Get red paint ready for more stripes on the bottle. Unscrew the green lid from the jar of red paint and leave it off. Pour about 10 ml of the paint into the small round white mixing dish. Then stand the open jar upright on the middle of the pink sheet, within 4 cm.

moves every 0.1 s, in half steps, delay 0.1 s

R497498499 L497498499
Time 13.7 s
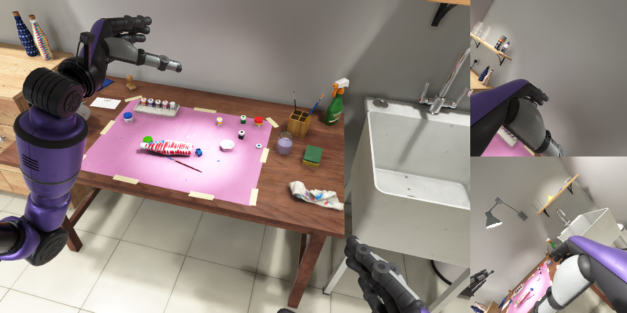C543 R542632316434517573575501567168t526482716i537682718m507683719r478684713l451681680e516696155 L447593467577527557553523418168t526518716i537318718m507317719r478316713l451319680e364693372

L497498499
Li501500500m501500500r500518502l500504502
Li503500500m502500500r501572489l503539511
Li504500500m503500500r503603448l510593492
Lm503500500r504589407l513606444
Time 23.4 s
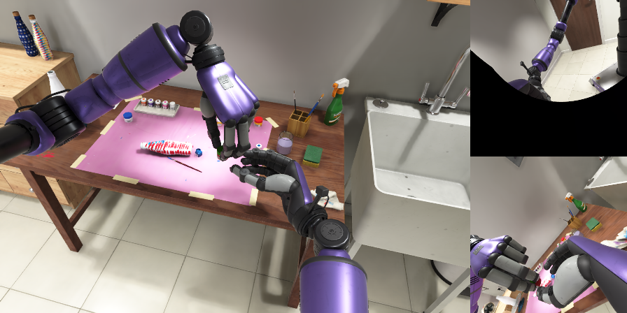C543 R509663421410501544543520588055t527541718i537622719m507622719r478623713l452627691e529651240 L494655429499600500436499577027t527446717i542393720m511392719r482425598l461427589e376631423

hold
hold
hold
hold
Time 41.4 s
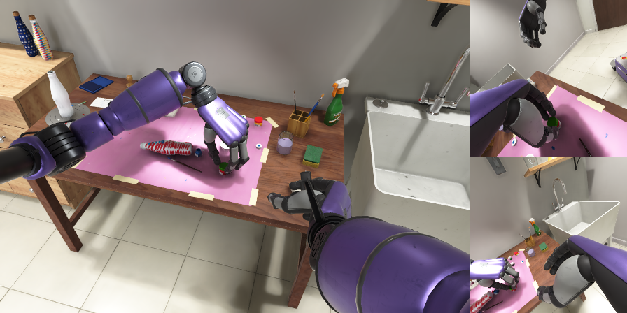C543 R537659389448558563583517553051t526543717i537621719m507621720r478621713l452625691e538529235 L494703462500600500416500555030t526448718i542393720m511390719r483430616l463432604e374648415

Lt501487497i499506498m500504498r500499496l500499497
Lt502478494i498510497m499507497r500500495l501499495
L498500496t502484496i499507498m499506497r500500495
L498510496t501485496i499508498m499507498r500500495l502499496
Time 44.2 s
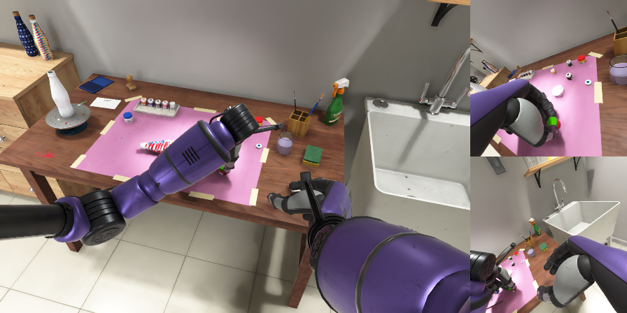C543 R537659389448558563583517553051t526543717i537621719m507621720r478621713l452625691e538529235 L494703461501600500546500411025t526444717i542395719m511392718r482426598l461427589e408676378

L499454498t502486496i498508498m499506498e536478497
L499460498r500499499e547484482
L499470498t502483495i498509497m500507497e545488478
Lt502481495i498510497m500509497e531490486
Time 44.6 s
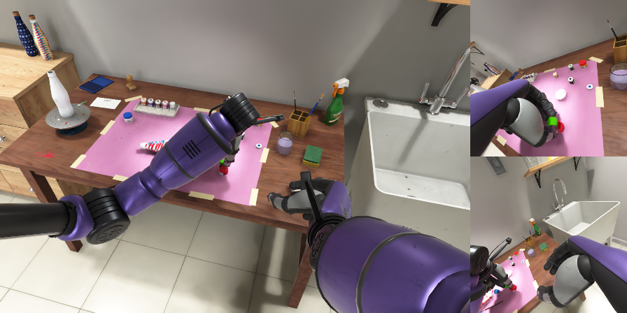C543 R537659389448558563583517553051t526543717i537621719m507621720r478621713l452625691e538529235 L494694461501600500545499411025t526444717i542394720m510392719r482424598l461427589e412674377

Lt502479494i498511496m500510496
hold
hold
Lt502483496i498508498m500507498
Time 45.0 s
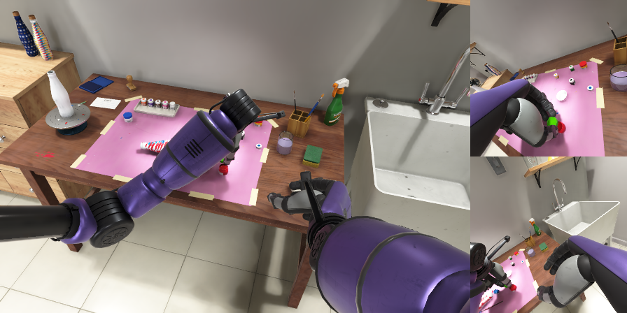C543 R537659389448558563583517553051t526543717i537621719m507621720r478621713l452625691e538529235 L494692461500600500545500411024t525444717i542395719m510393718r483425598l461427589e414674375

L498496496500502500500t502487496i498506498m500505498
L496500482500514500500t502488497i498505499m500504499
L496504460500528500500t501491497i499505498
L493508435500546500500t501492498i499504499m500503499r500500501l501500501
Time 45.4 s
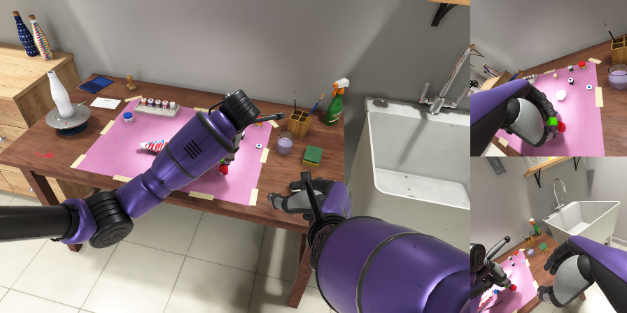C543 R537659389448558563583517553051t526543717i537621719m507621720r478621713l452625691e538529235 L494692460500600500541500409025t525444717i542395719m511392719r483425598l461427589e413675375

L494512417500562500500r500501502l501501502
L493530420500566500500
L493548435497562499500t501492498r499501502l501501502e415544485
L494556461495544498500e433528492
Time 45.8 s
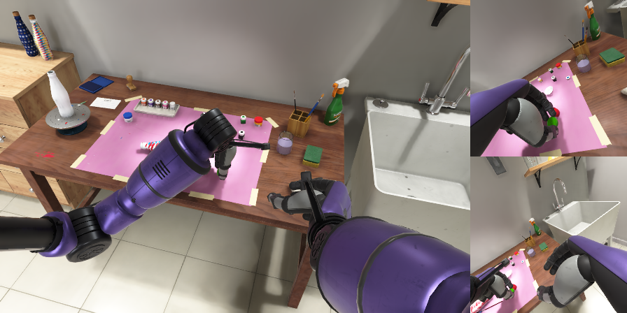C543 R537659389448558563583517553051t526543717i537621719m507621720r478621713l452625691e539529235 L493696444499600502499502400026t525445717i541394720m511392719r483426600l461428590e395687370

L496552486495524498500
L497538497495512498500
L497528499497508497500
L498514501
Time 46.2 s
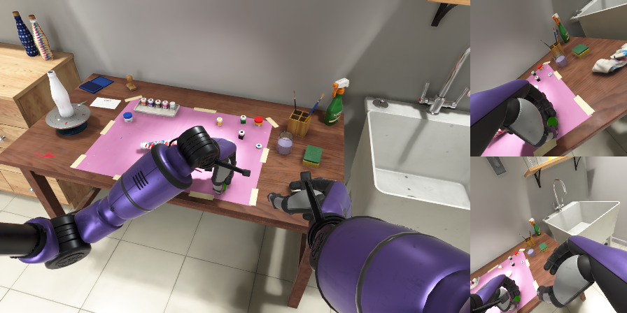C543 R537659389448558563583517553051t526543717i537621719m507621720r478621713l452625691e538529235 L493707439499600500475500403026t525445717i541394720m511392719r482426601l462428592e383692369

hold
L497500499500500500500t500495499i500503499m500502499r500500501l501500501
Lt500497499i500502499m500501499r500501503l501501502
Ll501501502
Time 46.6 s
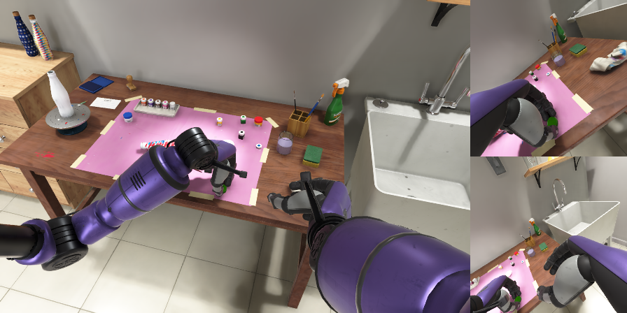C543 R537659388448558563583517553051t526543717i537621719m507621720r478621713l452625691e538529235 L493709439500600500473500404025t525445717i542394720m511392719r482426601l462428592e381693368

Lt500499500i499501500m500501500r500501500l501500500
Lt501500500i499500500m500500501r500499498l500499498
Lt500502500i500498500m500498500
Lt500503500i500497500m500497500
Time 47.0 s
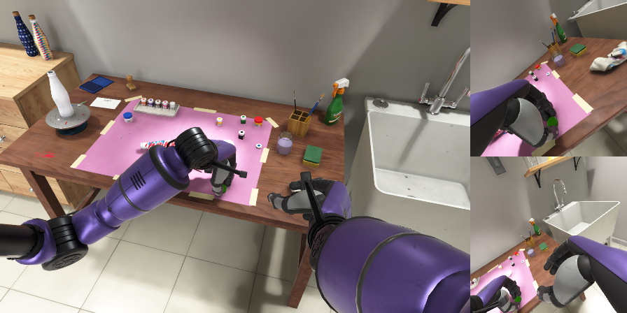C543 R537659389448558563583517553051t526543717i537621719m507621720r478621713l452625691e538529235 L493709439500600500473500404027t525446717i541393720m511391719r482427602l462429593e381693368

Lt500504500i500496500m500496500
Lt500509500i500488500m500492500r500501503l501501503
Lt501506500i500487500m500494500l500499505
Li500488500r501505507l501503508
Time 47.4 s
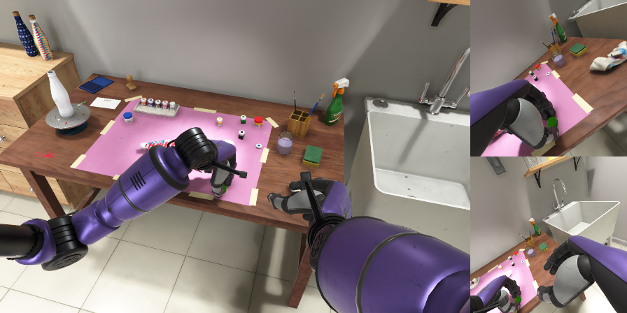C543 R537659389448558563583517553051t526543717i537621719m507621720r478621713l452625691e538529235 L493709439500600500473500404037t525450717i541389719m511386719r482426602l461428592e381693368

Lt501500501i500493500r500504507l501501505
Lr500503506l501501503
Li500495500r500499507l501501505
L499500498t500496500i500502500m500501500r500498504l501502504
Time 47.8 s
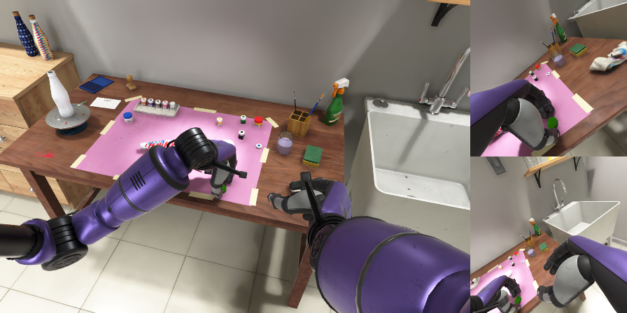C543 R537659389448558563583517553051t526543717i537621719m507621720r478621713l452625691e538529235 L493709439500600500473500404048t526454718i541377719m511382719r483431610l462430599e381693368

Lt501493498i500505499m500503499r500498498l501501499
Lt501490498i500508500m500504499r500500495l501499496
Lt500506500i500502500m500496500r500500502l501500502
L497486499502502499500i500499501r500500504l500500503
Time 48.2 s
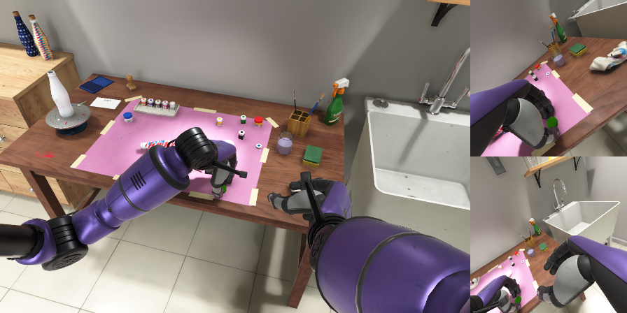C543 R537659389448558563583517553051t526543717i537621719m507621720r478621713l452625691e538529235 L493709439500600500473500404039t527448716i541380719m511385718r483429611l462431600e381693368

L499472498503506501500t499510501r500500504
L501450502502514504500r500500502l500500501
L501436508503522507500
L502438530507538512500
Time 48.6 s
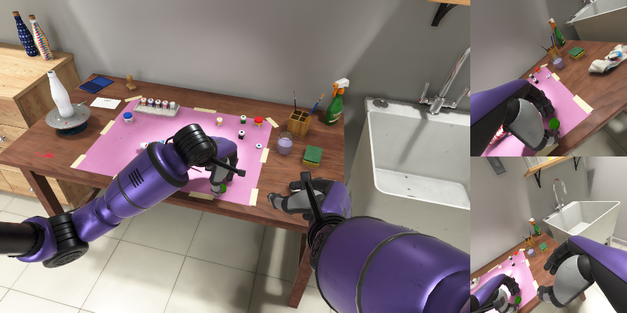C543 R537659389448558563583517553051t526543717i537621719m507621720r478621713l452625691e538529235 L493704439499600502467501405051t526457717i541379720m511380719r483430615l462431603e381691371

L504454553512556517500
L504472568512562517500
L502486569510560513500
L499492557508550508500
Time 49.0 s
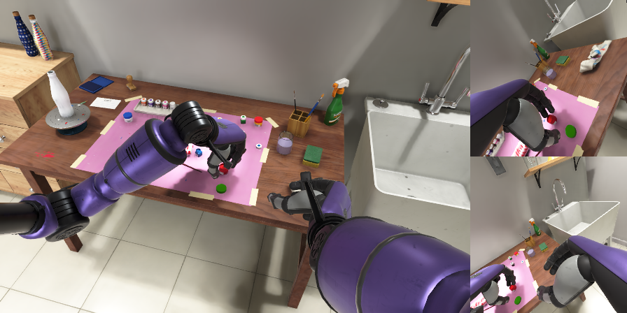C543 R537659389448558563583517553051t526543717i537621719m507621720r478621713l452625691e538529235 L493694450487598513434501425051t526457717i541379720m511380719r483430616l462431604e378681386

L499492542508536503500
L498494525505520498500
hold
L498498501502500495500
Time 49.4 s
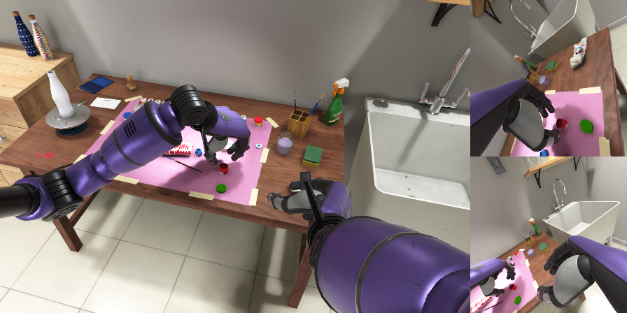C543 R537659389448558563583517553051t526543717i537621719m507621720r478621713l452625691e538529236 L494693460484596521415498447051t526457717i541379720m511379719r483430616l462431604e373674395

hold
hold
hold
hold
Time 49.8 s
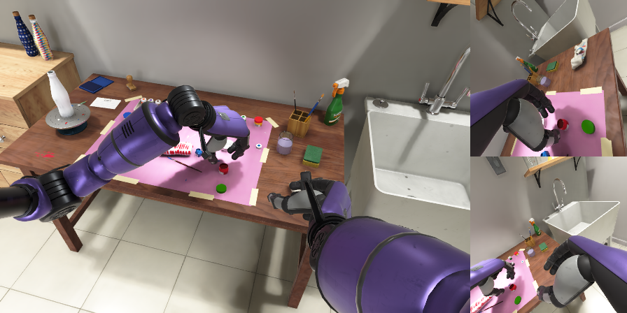C543 R537659389448558563583517553051t526543717i537621719m507621720r478621713l452625691e538529235 L494693461486597522415500448051t526457717i541379720m511379719r483430616l462431604e371675395

L499500498
hold
hold
hold
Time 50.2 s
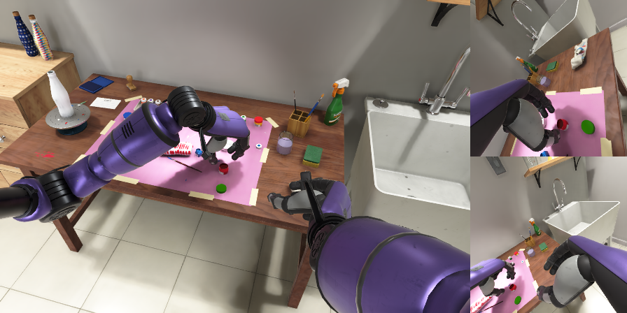C543 R537659389448558563583517553051t526543717i537621719m507621720r478621713l452625691e538529235 L494693460486597522415500447051t526457717i541379720m511379719r483430616l462431604e371675394

L496512500
L496528502
L496540502
L496542502
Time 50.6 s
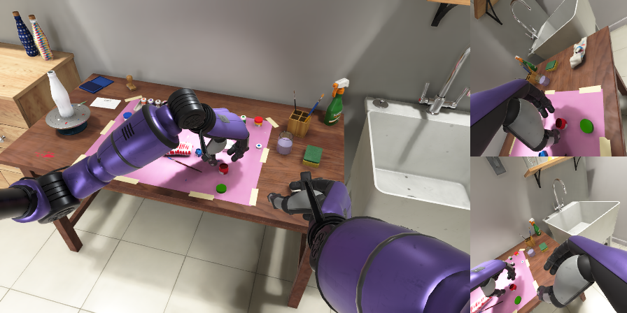C543 R537659388448558563583517553051t526543717i537621719m507621720r478621713l452625691e538529235 L494696461486597522415500447051t526457717i541379720m511379719r483430616l462431604e370676394

L496538500
L497532499
L497522499
L499516498
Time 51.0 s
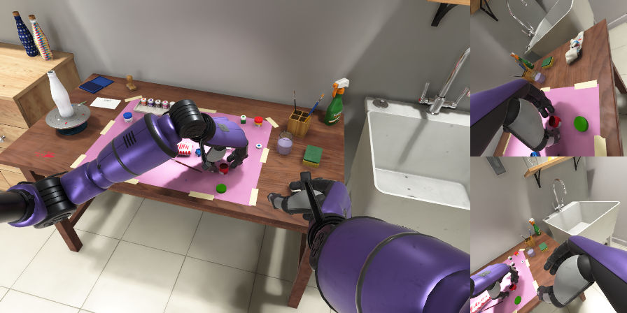C543 R537659389448558563583517553051t526543717i537621719m507621720r478621713l452625691e538529235 L493705461486597522415499447051t526457717i541379720m511379719r483430616l462431604e368679391

L497508499
hold
L497498499
hold
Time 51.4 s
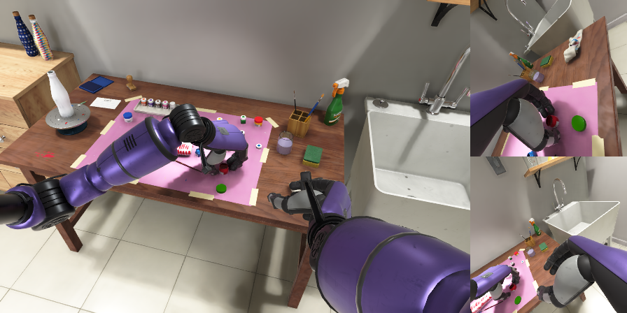C543 R537659389448558563583517553051t526543717i537621719m507621720r478621713l452625691e538529235 L493708461486597522415500447051t526457717i541379720m511379719r483430616l462431604e367679390

Lt500496500i500505500m500504500
Lt500495500i500506500
L499498498500502500500i500506500m500504500
Lt500496500i500506500m500504500
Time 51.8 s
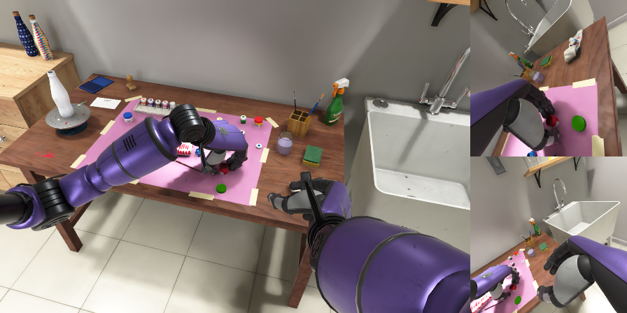C543 R537659389448558563583517553051t526543717i537621719m507621720r478621713l452625691e538529235 L493708461486597522415500447045t526454717i541383720m511382719r483430616l462431604e367680390

Lt500497500i500506500m500504500
L497498499t500497500i500506499m500504500
Lt500497500i500506499m500504500
Lt500496500i500505500m500504500
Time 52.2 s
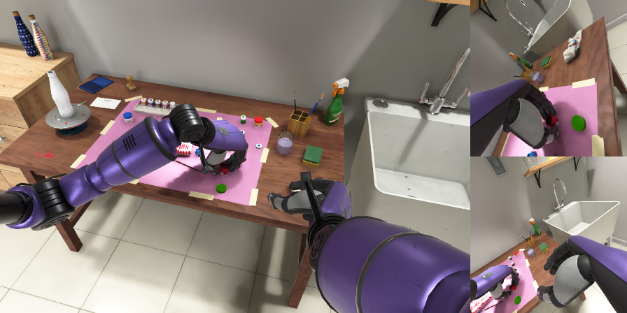C543 R537659389448558563583517553051t526543717i537621719m507621720r478621713l452625691e538529235 L494708461487597522414500448035t526450717i541390720m511387719r483430616l462431604e367679391

Lm501504500
Lt500496500i500504500m501504500
Lt500501500i500499500m500504500
Lm500505500
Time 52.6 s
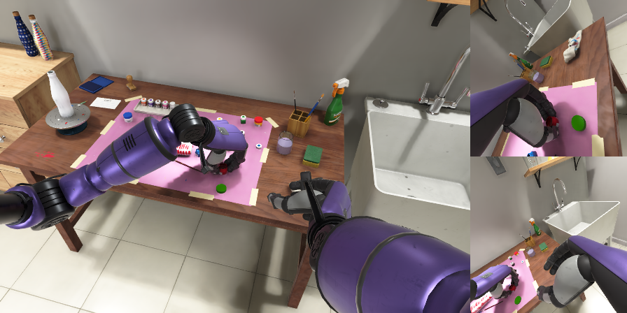C543 R537659389448558563583517553051t526543717i537621719m507621720r478621713l452625691e538529235 L493708461487597522414500448028t526447718i542394720m511392719r483430616l462431604e367679391

Lt500496499i500502499m500501499r500500499
Lt501491498i499505499m500501499r500500495l501499496
L497496499t500492498i500504499m500499499
L497484499t500494499r500500495l501499496
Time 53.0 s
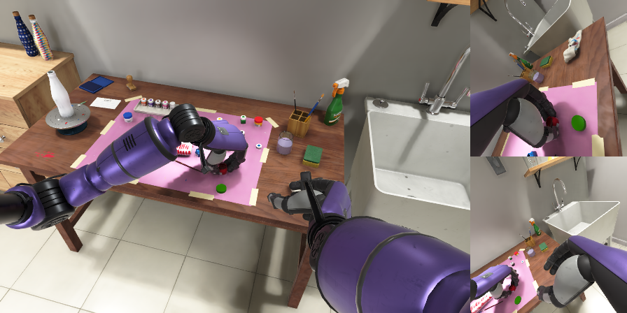C543 R537659389448558563583517553051t526543717i537621719m507621720r478621713l452625691e538529235 L493708461487597522414500448027t526447717i542395719m511393719r483430614l463431603e367679391

L498470501i499503499m500502499r500500495l501499496
L501452506499500498500t501494499i499504499m499504499r500500495l501499496
L500442515497500497500r499499495l501499496
L501448543492500492500t501492498i499505499r499499495l500499496
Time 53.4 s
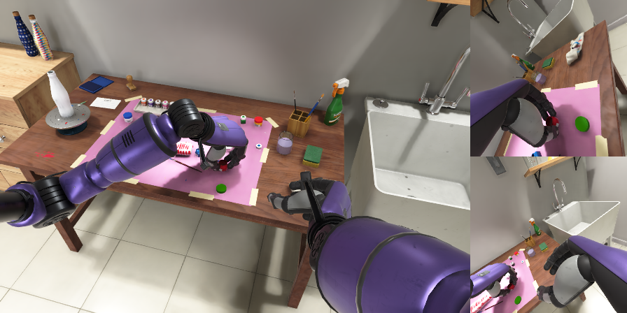C543 R537659389448558563583517553051t526543717i537621719m507621720r478621713l452625691e538529235 L494702462487597522414501448026t526446717i541395719m511392719r483430608l463430597e368678392

L505464570489498490500t501491498r499499495l500499496
L505484585487498486500t501490498m500504499r500499495l500499496
L506498587488500483500l500499496
L502504580490500482500i499506498m500505498r500498497l500499497
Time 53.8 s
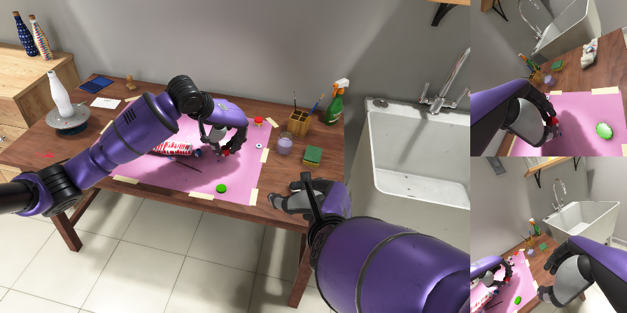C543 R537659389448558563583517553051t526543717i537621719m507621720r478621713l452625691e538529236 L496694475493599514415501448025t526445717i541396720m510393719r483429602l462428592e372671398

L502502569495498483500r499498498
L501502552498496486500
L499500538500496489500t501489497r499497499
L500500520
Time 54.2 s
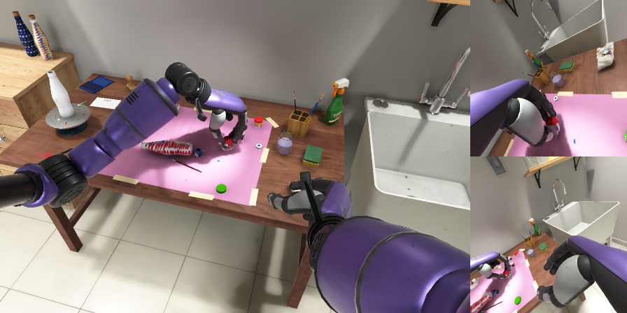C543 R537659389449558563583517553051t526543717i537621719m507621720r478621713l452625691e538528236 L497696489502600505415504448025t526445718i541396719m511393719r482427599l461427589e375666402

hold
hold
Lt501491498m500504499r500499499
Lt501490498
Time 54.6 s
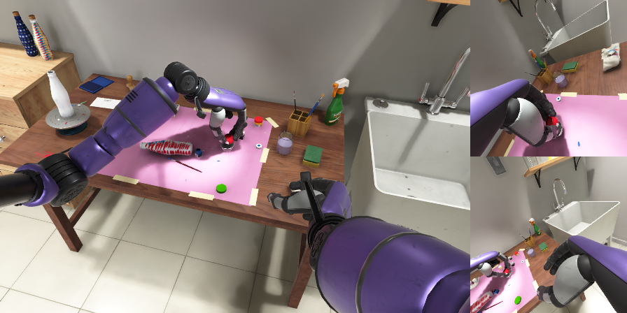C543 R537659389448558563583517553051t526543717i537621719m507621720r478621713l452625691e538529235 L498696492504600505415507447025t526445717i541396719m511393719r482425598l461427589e375666402

L497500499502500499500t501491498
Li499505499
hold
hold
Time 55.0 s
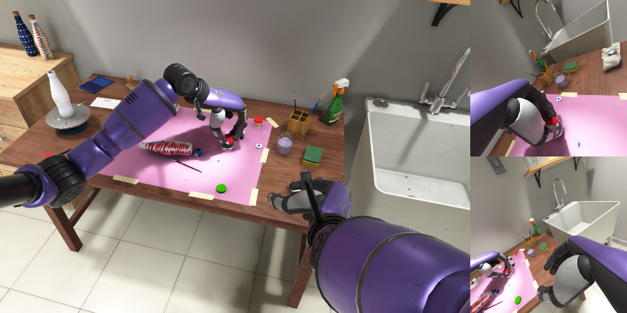C543 R537659389448558563583517553051t526543717i537621719m507621720r478621713l452625691e538529235 L498696492505600507415508447025t526445718i541396719m511393719r482425598l461427589e375667402

Lt501492498
hold
hold
hold
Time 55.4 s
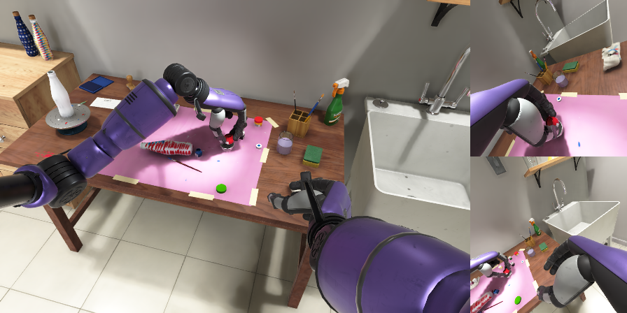C543 R537659389448558563583517553051t526543717i537621719m507621720r478621713l452625691e538529235 L498696492505600507415508447025t526446718i541396720m511393719r482425598l461427589e375667402

hold
hold
L497498499497500499500
L496496500494502492500
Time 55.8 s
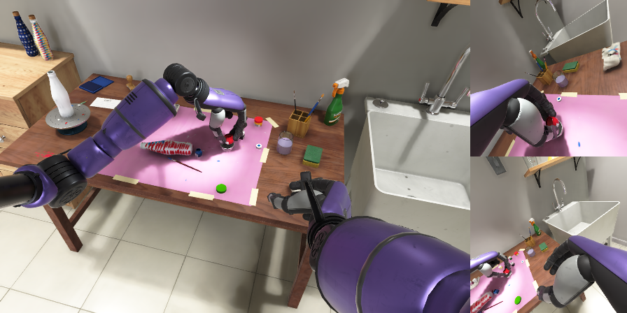C543 R537659389448558563583517553051t526543717i537621719m507621720r478621713l452625691e538529235 L498696492505600507415508447025t526446718i541396720m511393719r482425598l461427589e375667402

L495496502488502483500
L491500504483502477500
L492500506480502474500t501491498
L491500504477502473500t501490497m500505498
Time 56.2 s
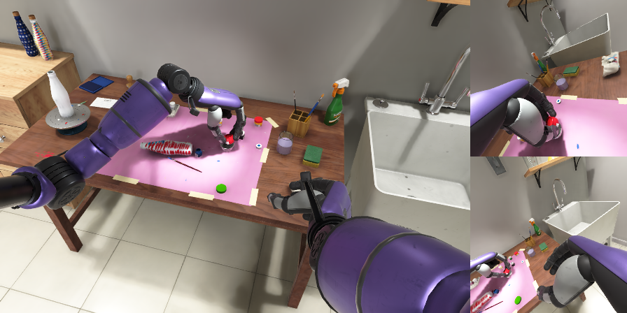C543 R537659389448558563583517553051t526543717i537621719m507621720r478621713l452625691e538529235 L498696492515599498415512448025t526446718i541396720m511393719r482425598l461427589e373668401

L491500504477502473500t501489497i499506498
L490502507480502474500
L490502507481502476500
L492502506480500478500
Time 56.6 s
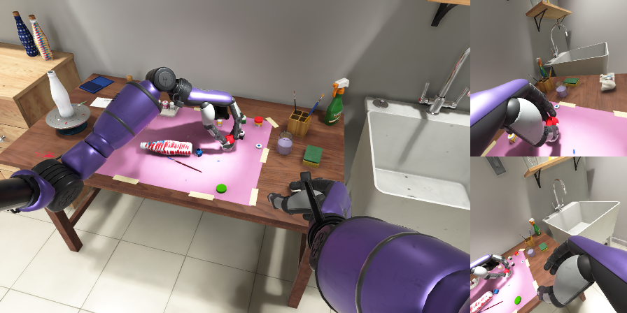C543 R537659389448558563583517553051t526543717i537621719m507621720r478621713l452625691e538529235 L498696493535592481417521448025t526445717i541396720m511393719r482425598l461427589e372669400

L493502505480498480500
L493502503481496482500
L493502503481498482500
L491502504481498482500
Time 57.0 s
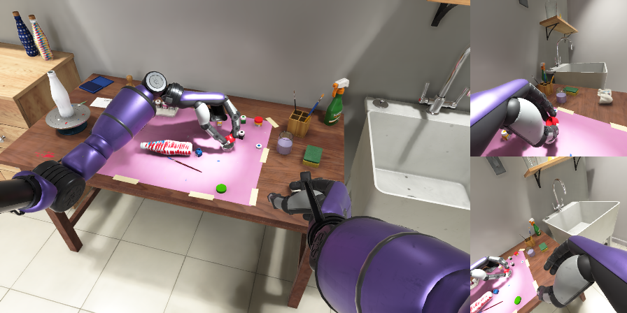C543 R537659389448558563583517553051t526543717i537621719m507621720r478621713l452625691e538529236 L497696493549580467421526445025t526445717i541396720m511393719r482425598l461427589e373670399

L492502506481498482500
L493502503481498482500
L495500502481498482500
L493498503479498483500
